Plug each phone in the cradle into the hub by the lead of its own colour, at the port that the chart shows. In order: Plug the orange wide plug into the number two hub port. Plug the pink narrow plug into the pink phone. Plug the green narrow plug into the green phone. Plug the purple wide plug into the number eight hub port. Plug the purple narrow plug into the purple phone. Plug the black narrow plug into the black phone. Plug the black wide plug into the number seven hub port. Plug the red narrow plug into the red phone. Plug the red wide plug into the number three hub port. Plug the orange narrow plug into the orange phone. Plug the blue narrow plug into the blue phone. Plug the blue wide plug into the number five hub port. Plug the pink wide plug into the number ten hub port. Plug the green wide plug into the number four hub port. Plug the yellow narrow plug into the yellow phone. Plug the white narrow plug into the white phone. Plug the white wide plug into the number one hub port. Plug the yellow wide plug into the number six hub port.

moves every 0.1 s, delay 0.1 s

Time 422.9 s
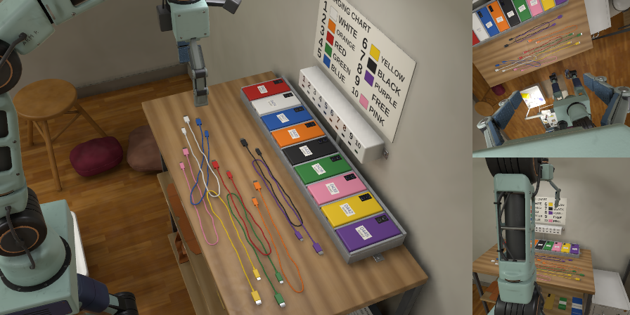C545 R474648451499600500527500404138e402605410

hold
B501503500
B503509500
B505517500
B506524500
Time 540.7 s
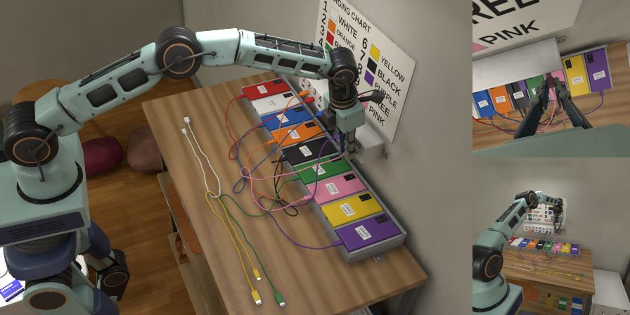C545 R567726482520598509536501407015e467642468

R508500503
R509500503
R510500504
hold
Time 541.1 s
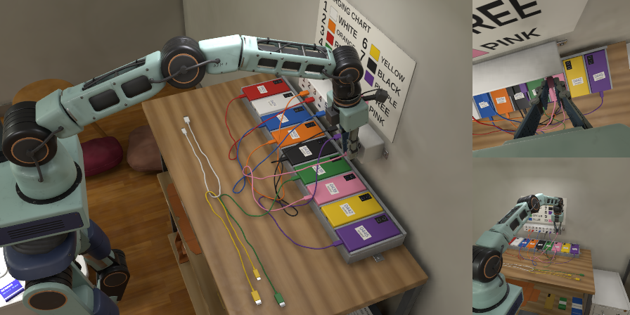C545 R569726482518598508536501407015e469647467

hold
R502500501
R498500500
hold
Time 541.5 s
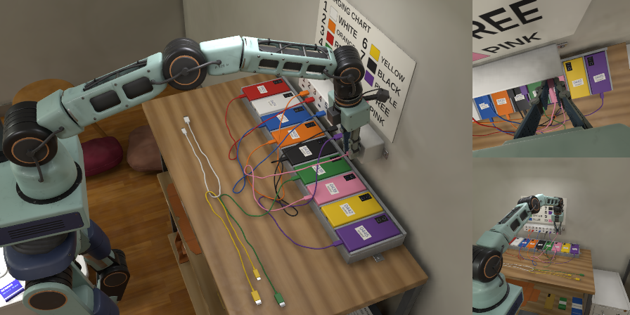C545 R570726483520598509536501407015e470648467

R498500500
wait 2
R498500500500500501510
R498500500500500501507
hold
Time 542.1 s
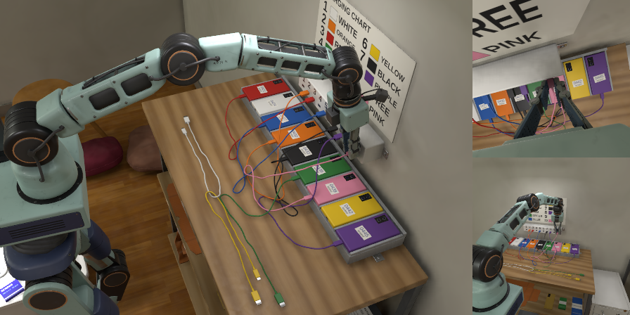C545 R570726483520597509536501407015e469646468

hold
R499494499
R496483497
R490477487500504500500
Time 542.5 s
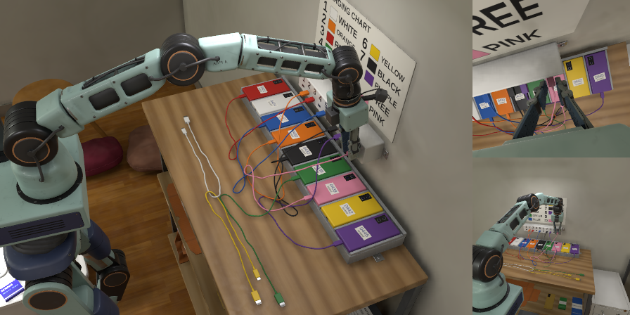C545 R569725483520598509536501407022e468645467

R483479472500510500500e483465501
R477488458500517501500
R473500450500522501500
R471511446500527501500
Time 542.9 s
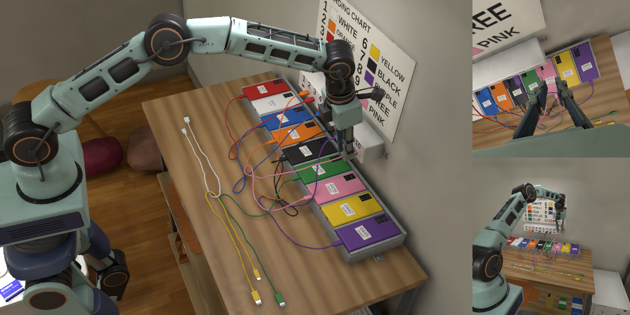C545 R562717472521598506522501403022e462632467

R471519446500530502500
R471524447499532503500
R472528448499534502500
R473529450500534502500
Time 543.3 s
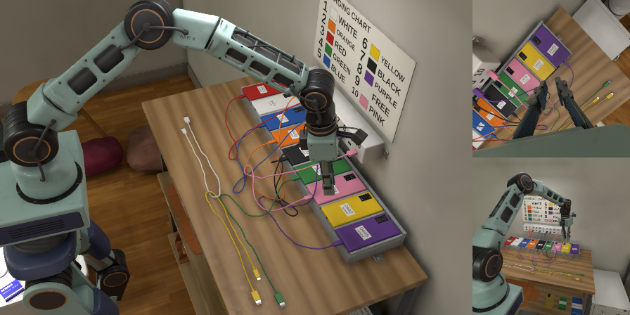C545 R549725448519598497478502403022e456623465

R472530449500534502500
R472530449500534502500
R472529449501532501500
R472529450501529501500
